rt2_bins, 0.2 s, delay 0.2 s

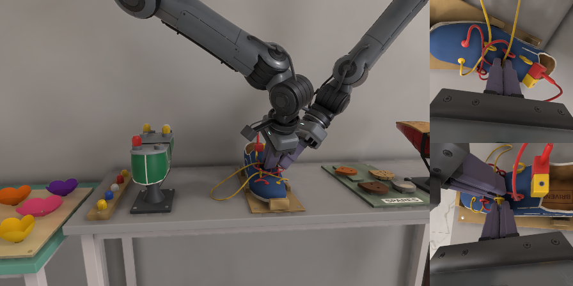R 389 -41 80, -14 64 -76, 98 21 -1, 6. L 376 -1 87, 53 7 -85, 82 22 53, 6. Base. Camera -310 172 311, 97 -5 -24, -6 -100 -2

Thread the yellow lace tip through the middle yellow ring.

0 128 128 128 128 128 128 255 128 128 128 128 128 128 199 128 128 128
